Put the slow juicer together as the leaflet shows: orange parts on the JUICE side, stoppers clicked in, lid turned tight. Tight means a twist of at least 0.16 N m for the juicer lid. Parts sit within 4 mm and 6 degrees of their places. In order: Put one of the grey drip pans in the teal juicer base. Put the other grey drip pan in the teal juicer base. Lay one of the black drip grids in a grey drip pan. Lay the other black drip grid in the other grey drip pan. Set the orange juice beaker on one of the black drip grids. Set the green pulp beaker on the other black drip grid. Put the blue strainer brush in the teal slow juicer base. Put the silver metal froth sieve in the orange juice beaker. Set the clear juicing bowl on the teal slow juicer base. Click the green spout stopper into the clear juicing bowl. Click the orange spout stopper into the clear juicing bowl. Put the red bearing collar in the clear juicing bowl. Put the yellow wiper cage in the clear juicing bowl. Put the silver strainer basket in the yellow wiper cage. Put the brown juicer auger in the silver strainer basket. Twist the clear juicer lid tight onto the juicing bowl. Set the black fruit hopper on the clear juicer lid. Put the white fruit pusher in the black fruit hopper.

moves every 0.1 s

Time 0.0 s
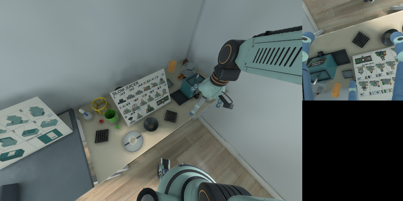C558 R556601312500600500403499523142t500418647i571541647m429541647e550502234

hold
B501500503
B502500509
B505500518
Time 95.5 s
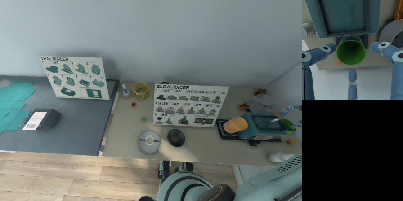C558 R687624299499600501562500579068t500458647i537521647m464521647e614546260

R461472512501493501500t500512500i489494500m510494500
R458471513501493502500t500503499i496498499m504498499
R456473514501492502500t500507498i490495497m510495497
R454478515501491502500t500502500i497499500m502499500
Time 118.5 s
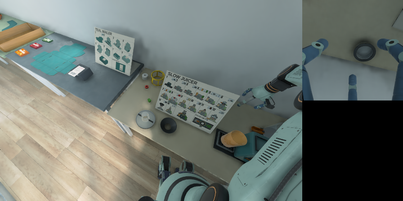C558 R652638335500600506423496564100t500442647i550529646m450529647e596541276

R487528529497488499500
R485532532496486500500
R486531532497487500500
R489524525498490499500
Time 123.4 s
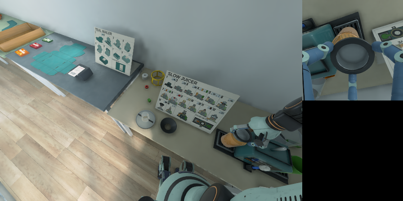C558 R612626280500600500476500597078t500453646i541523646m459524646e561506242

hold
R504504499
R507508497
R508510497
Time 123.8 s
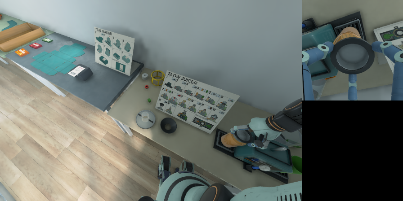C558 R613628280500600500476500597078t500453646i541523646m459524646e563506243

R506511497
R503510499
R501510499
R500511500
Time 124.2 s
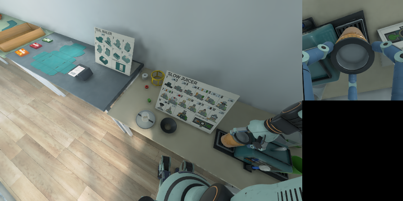C558 R615633279499600500476500597078t500453646i541523646m459524646e566508246

R500511500
R499511500
R500509500m510492498
R500505500
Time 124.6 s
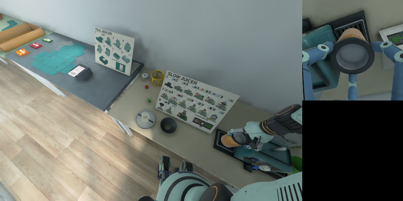C558 R615637279499600500476500597078t500453646i541523646m459523646e569509248

hold
Rt500510498i488493498m512494498
Rt500510499
Rt500507499i492496499m509495499
Rt500502500i498499500m503498500
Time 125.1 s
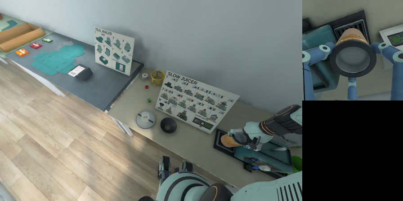C558 R615638279500600500476500597072t500456646i537522646m461521646e569509248

Rt500498500i501501500m499500500
Rt500496500i503501500m497501500
Rt500495500i504502500m496502500
Rt500491500i509505500m492505500
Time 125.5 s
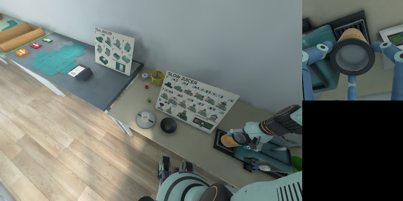C558 R615638279500600500476500597081t500451646i541524646m457523646e569509248

Rt500494500i507504500m494505500
Rm497503500
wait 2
R500499500
R500492500
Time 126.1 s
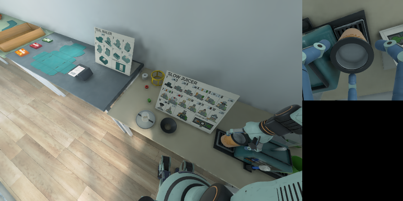C558 R615638279500600500476500597092t500446646i547527646m453527646e569509248

R500485500
R500482500
R500483500
R500489500
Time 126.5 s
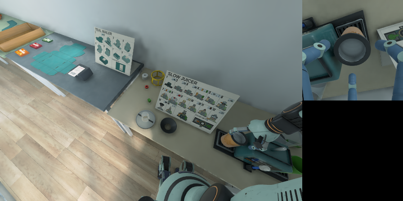C558 R615631279500600500476500597092t500446646i547527646m453527646e565507244

hold
hold
hold
R503492500t500489500i510506500m490506500
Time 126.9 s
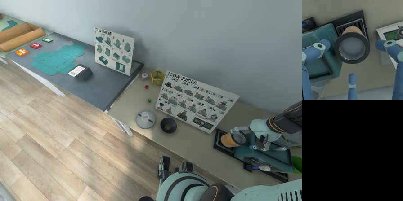C558 R615629279499600500476500597093t500445646i547527646m453527646e565507244

R507484501t500477500i520512500m480512500
R517478502500501500500t500475500i522513500m478513500
R528473503500502500500t500485500
R536471504500503500500t500494500
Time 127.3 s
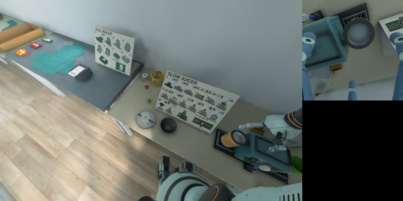C558 R624618280499600500478500598142t500419647i570541646m429540646e564507243

R541473504500504500500t500498500
R547479505500504500500
R550488505500504500500
R551501505500504499500
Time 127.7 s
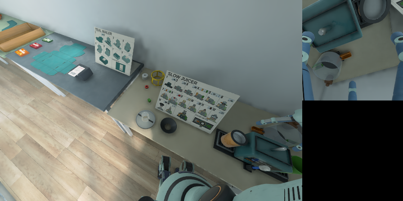C558 R645611282499600500484500599142t500418647i571541646m429541646e574510246

R550512506500504499500
R548520506500503499500
R547524505500503499500
R547525505500504499500
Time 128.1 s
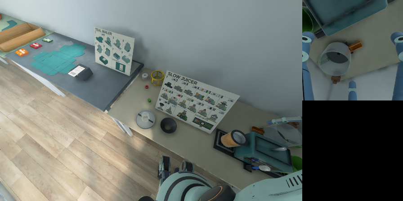C558 R666619284499600500489500599142t500418647i571541646m429541646e592521252

R547525505501504499500
R547525505501504499500
R545525506500504499500
R543523505500503499500
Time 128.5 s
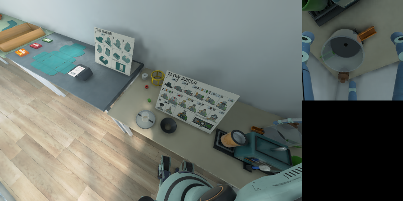C558 R687629287499600500495500600142t500418647i571541646m429541646e610537255

R539521505501503498500
R529516504
R519511503500502499500
R510506501
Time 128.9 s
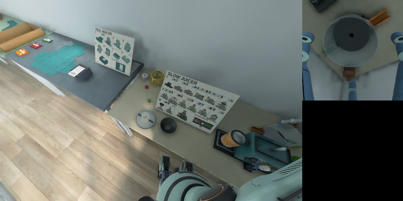C558 R698635288499600500498500600142t500418647i571541646m429541646e620552256

hold
R500500500
hold
R500501500
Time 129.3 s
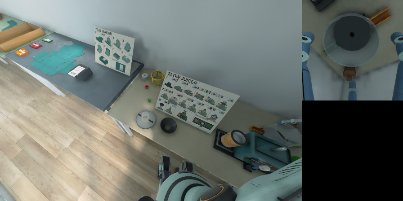C558 R699635288500600500498500600142t500418647i571541646m429541646e621553256

R498506498500497500500
R496511496500495500500
R496515496500496500500
R497517498500497500500
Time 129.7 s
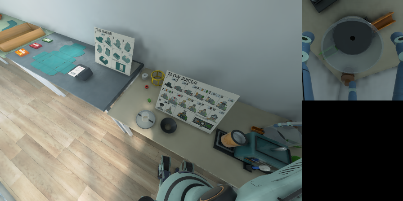C558 R697641286500600500493500600142t500418647i571541646m429541646e621553256

R498517499
R499515500
R500508500
R500502500
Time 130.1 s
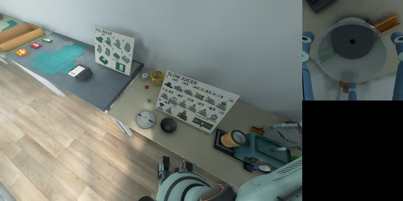C558 R697646286500600500492500600142t500418647i571541646m429541646e621554257

R500500500
hold
Rt500506500i494496500m506497500
Rt500512500i489493500m511494500
Rt500511500i490494500m510494500
Rt500509500i491495500m510495500
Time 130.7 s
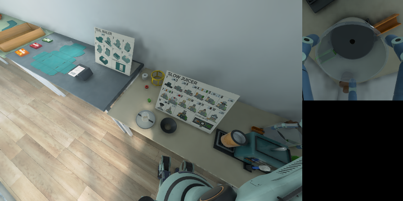C558 R697646286500600500492500600128t500427647i562536646m438536646e621554257

Rt500501501i495497501m505497501
Rt500509503i483490503m517490503
Rt500519504i471483502m529483502
Rt500524503i467482501m533482501
R500499500m532483501
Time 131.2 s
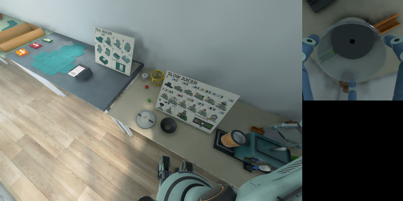C558 R697646286500600500492500600125t500427648i560534647m439534647e621554257

R500493499
R498484499
R494473497i468482500
R489463495
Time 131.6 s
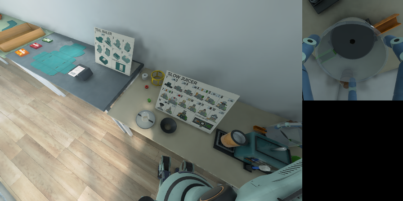C558 R696639286500600500492500600125t500428648i560534647m439534647e619550256

R486456493
R484453493500501500500
R483452493
R483452492
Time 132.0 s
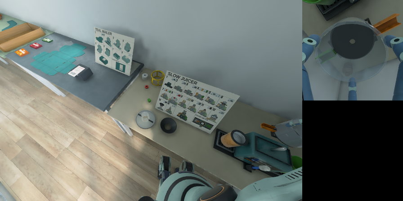C558 R689620283501600500493500600125t500428648i560534647m439534647e610536253

R480453490
R475458489
R469462486500501500500
R465466484
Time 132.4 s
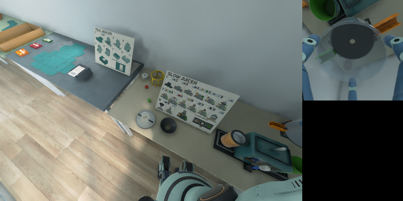C558 R678602278501600501493499600125t500428648i560534647m439534647e598523248

R462468483
R462470483499501501500
R460472482
R459476482
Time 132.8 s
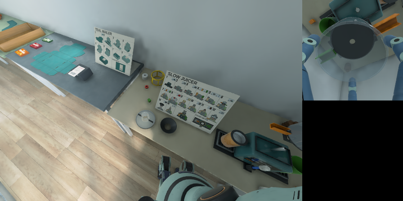C558 R661589270501600500495500600125t500428648i560534647m439534647e580511242

R457483481500501501500
R459493481
R474512488
R491529496
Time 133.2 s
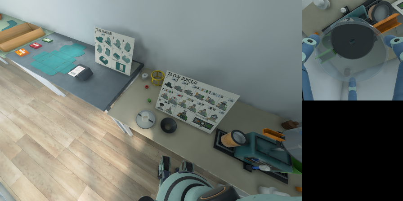C558 R645587263501600501496499600125t500428648i560534647m440534647e565505237

R500530501
R501520501
R499509500
hold
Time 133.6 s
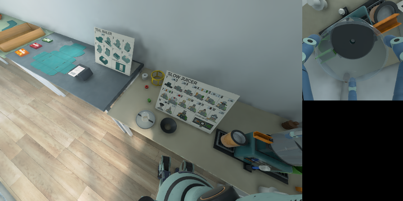C558 R645597263500600500496500600125t500428648i560534647m439534647e567506238

R500499500t500522502i468481500m532482500
hold
R500500500
R500505500
R500511501499500500500
